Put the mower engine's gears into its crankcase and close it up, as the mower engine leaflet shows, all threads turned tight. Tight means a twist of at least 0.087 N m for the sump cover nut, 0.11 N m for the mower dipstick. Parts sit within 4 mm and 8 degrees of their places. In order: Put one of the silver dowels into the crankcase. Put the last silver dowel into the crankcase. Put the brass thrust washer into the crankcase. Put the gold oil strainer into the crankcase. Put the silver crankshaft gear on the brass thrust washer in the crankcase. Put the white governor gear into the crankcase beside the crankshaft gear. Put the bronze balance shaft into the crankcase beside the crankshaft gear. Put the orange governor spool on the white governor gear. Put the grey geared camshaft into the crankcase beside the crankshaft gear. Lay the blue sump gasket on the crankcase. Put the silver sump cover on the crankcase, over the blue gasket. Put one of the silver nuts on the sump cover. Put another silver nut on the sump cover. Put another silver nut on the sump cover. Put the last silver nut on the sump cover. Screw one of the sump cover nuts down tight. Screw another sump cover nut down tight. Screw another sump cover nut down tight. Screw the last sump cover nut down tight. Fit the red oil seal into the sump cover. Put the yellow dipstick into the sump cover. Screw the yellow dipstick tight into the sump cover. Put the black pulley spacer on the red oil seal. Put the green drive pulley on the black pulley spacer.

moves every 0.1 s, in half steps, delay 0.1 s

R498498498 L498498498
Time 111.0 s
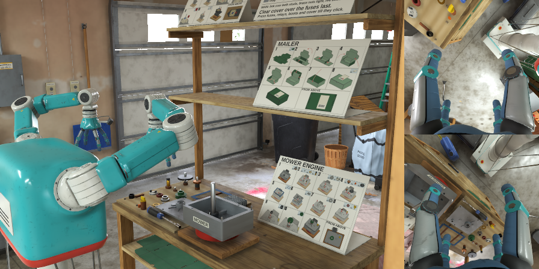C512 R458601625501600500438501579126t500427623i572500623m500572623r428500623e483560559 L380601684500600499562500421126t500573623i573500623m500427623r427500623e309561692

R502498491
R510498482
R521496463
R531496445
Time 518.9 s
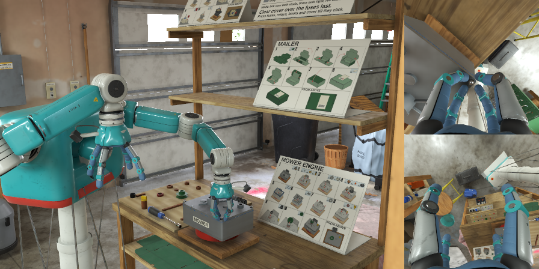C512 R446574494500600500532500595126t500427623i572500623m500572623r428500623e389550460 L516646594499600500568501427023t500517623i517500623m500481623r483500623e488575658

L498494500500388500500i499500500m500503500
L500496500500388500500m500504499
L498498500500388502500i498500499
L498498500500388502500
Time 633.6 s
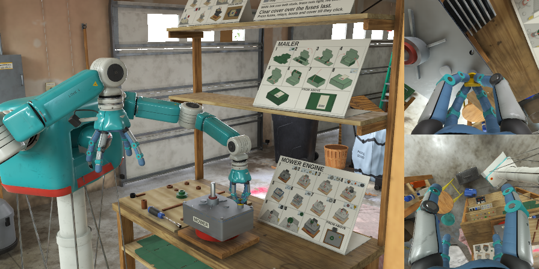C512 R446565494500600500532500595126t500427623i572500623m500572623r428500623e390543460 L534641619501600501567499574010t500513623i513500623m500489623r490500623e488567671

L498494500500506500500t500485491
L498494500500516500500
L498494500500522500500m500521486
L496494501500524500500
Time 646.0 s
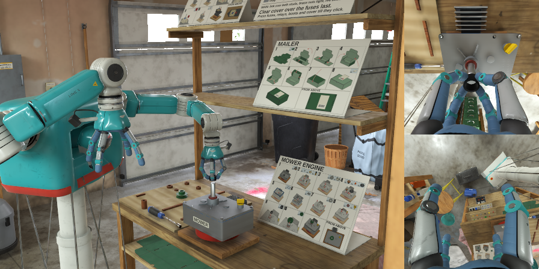C512 R445565494500600500532500595126t500427623i572500623m500572623r428500623e390543460 L509622631500600501600500492021t500518622i518500622m500483622r483500622e482559698

L498510502i479502489r521502488
L496510501i479502489r521502488
L498512500i479502489r521502489
L498516500i479502489r521502489
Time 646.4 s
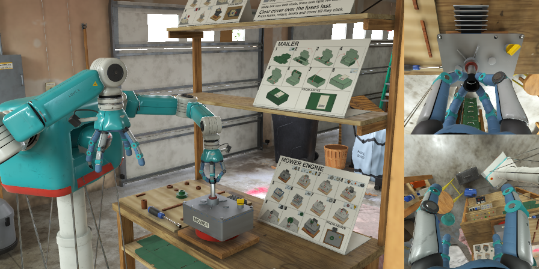C512 R445564494500600500532500595126t500427623i572500623m500572623r428500623e390543460 L509625632501600500600499492021t500518622i518500622m500483622r483500623e482561698

L498520500i479502489r521502489
L498526500i479502489r521502488
L498528500i479502489r521502488
L498528500i479502489r521502488
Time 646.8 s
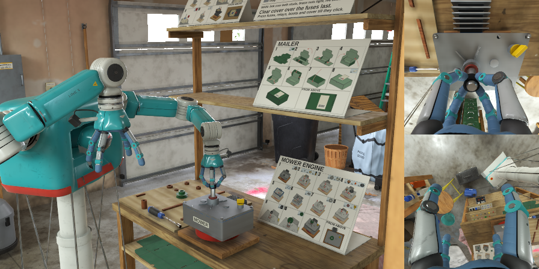C512 R445564494500600500532500595126t500427623i572500623m500572623r428500623e390543460 L509631632501600500600499492021t500518622i518500622m500483622r483500623e482563698

L498526500i479502489r521502488
L498522500i479502489r521502488
L498518500i479502489r521502488
L498514500i479502489r521502488
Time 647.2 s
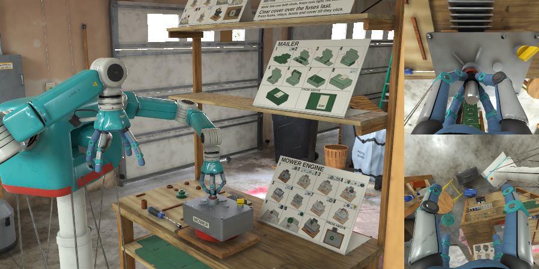C512 R445565494500600500532500595126t500427623i572500623m500572623r428500623e390543460 L509637631501600501600499492021t500518622i518500622m500483622r483500623e481567697

L498506500i479502489r521502488
Li479502489r521502488
Li479502489r521502488
L498498502i479502489r521502488
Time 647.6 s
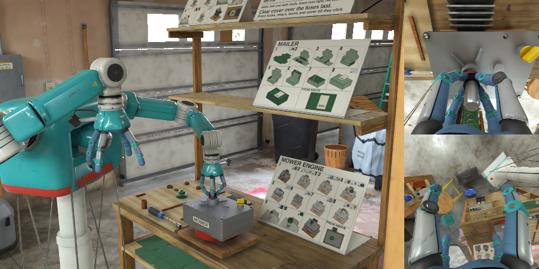C512 R445564494500600500532500595126t500427623i572500623m500572623r428500623e390543460 L508638631501600500600499492021t500518622i518500622m500483622r483500623e481568696

Li479502489r521502488
Li479503489r521503488
Lt500488494i482502491m500517491r518502490
Lt500495498i492501497m500507497r508501497
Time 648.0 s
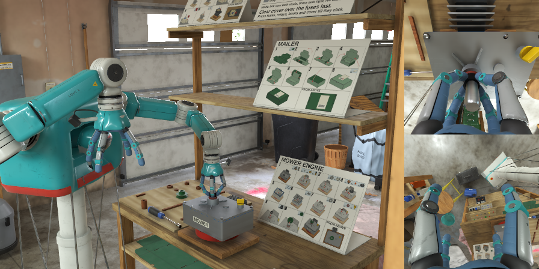C512 R445565494500600500532500595126t500427623i572500623m500572623r428500623e390543460 L508638632501600500600499492021t500518622i518500622m500483622r483500623e481568697

Lt500501500i501500500m500499500r499500500
L498498500t500502500i502500500m500498500r498500500
Lt500503500i503500500m500497500r497500500
Lt500504500i504500500m500496500r497500500
Lt500505500i505500500m500494500r493500500
Lr494500500
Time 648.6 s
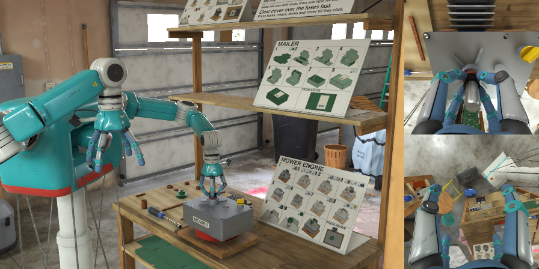C512 R445565494500600500532500595126t500427623i572500623m500572623r428500623e390543460 L508638632501600501600499492030t500522623i522500623m500479622r479500623e481568697

hold
Li502500500
L498494500
L498472500
L498444502t500501500
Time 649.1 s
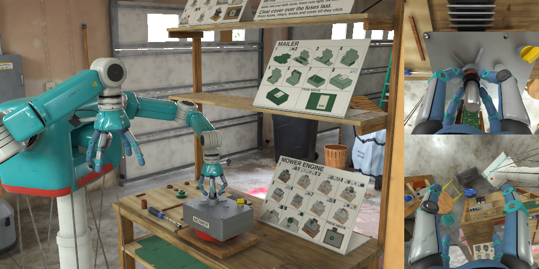C512 R445565494500600500532500595126t500427623i572500623m500572623r428500623e390543460 L508638632501600500600499492037t500525623i526500623m500475622r474500623e481568697

L496422511
L491412524500498500500
L481448557500496500500
L470504590500494502500e459476578
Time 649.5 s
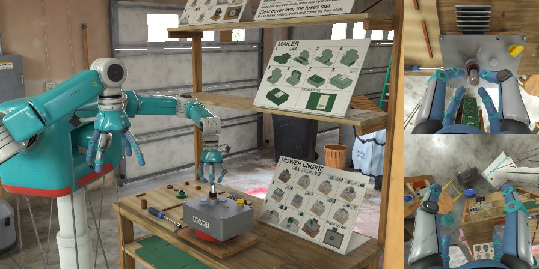C512 R445565494500600500532500595126t500427623i572500623m500572623r428500623e390543460 L508623634501600500600499493038t500526623i526500623m500475622r474500623e481560701

L463534608500492502500
L463538610500492500500
L463538608500492500500
L463538608500490502500
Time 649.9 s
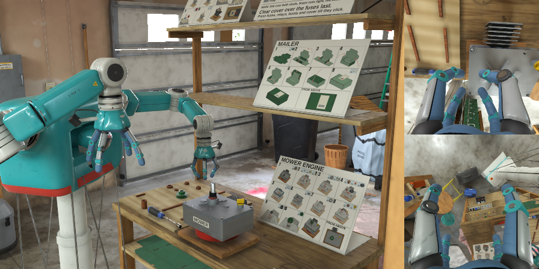C512 R445564494500600500532500595126t500427623i572500623m500572623r428500623e390543460 L500628655501600500600499498038t500526623i526500623m500475622r474500623e469556718

L465538607500488502500
L465538609500488500500
L463538610500488500500
L465538609500488500500
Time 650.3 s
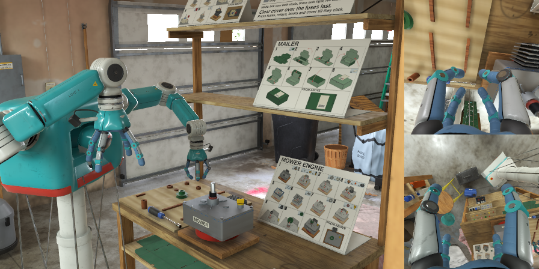C512 R445564494500600500532500595126t500427623i572500623m500572623r428500623e390543460 L492636679500600501600500507038t500526623i526500623m500475622r474500623e454550731

L465538607500488502500
L465538607500488502500
L465538609500488500500
L465538609500490500500
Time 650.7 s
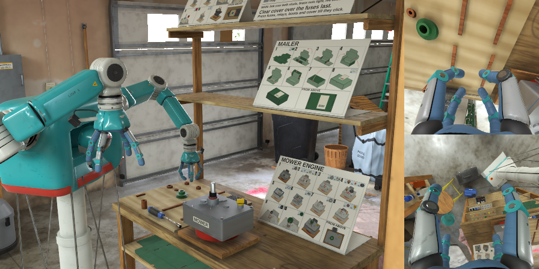C512 R445564494500600500532500595126t500427623i572500623m500572623r428500623e390543460 L484645703499600501599501516038t500526623i526500623m500475622r474500623e443543737

L465538607500490500500
L465538607500490500500
L469546598502492500500
L474554583502494500500
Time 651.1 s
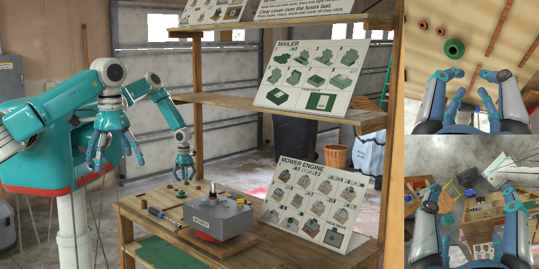C512 R445564494500600500532500595126t500427623i572500623m500572623r428500623e390543460 L475654727499600500597501523038t500526623i526500623m500475622r474500623e438540739

L481556555500496500500
L491550526
L497532507
hold
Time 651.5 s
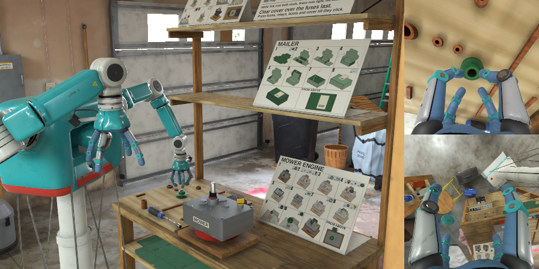C512 R445564494500600500532500595126t500427623i572500623m500572623r428500623e390543460 L471666739499600500596501526038t500526623i526500623m500475622r474500623e439548740

hold
hold
L500512500500498500500t500502500i502500500m500497500r498500500
L502526500
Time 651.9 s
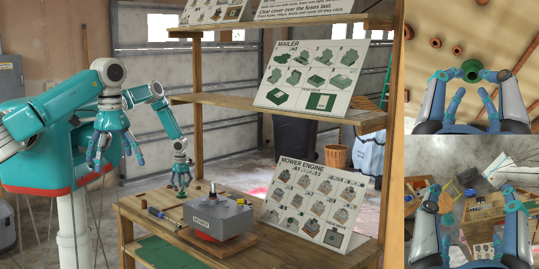C512 R445564494500600500532500595126t500427623i572500623m500572623r428500623e390543460 L471668739499600501596501526038t500526623i526500623m500475622r474500623e439549740

L500530502
L500526500e513522495
L498514500
L500502500
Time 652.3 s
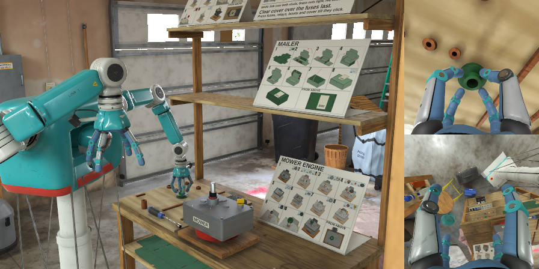C512 R445564494500600500532500595126t500427623i572500623m500572623r428500623e390543460 L471674739499600501596501527043t500528623i528500623m500472623r472500623e441555739

hold
hold
Lt500496500i496500500m500504500r505500500
hold
hold
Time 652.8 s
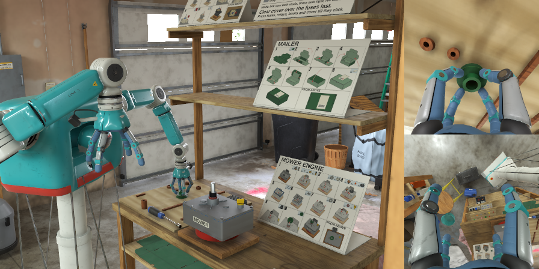C512 R445564494500600500532500595126t500427623i572500623m500572623r428500623e390543460 L471675739499600501596501527040t500527623i527500623m500473623r474500623e442555739

Lt500496500i496500500m500504500r505500500
Li496500500r505500500
Lt500496500i496500500m500504500r505500500
Lt500496501i496500501m500504501r501500500
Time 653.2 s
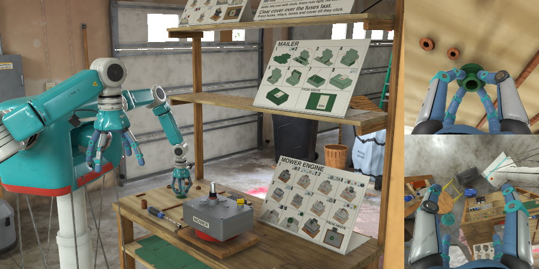C512 R445564494500600500532500595126t500427623i572500623m500572623r428500623e390543460 L471674739499600501596501527032t500522623i522500623m500477623r478500623e442555739

Lt500500501i498500500
Li499500500m500500501r502500499
Lt500492496i487500494m500512494r515500494
Lt500482491i476500487m500523487r526500486
Lt500477486i469500480m500530480r533500479
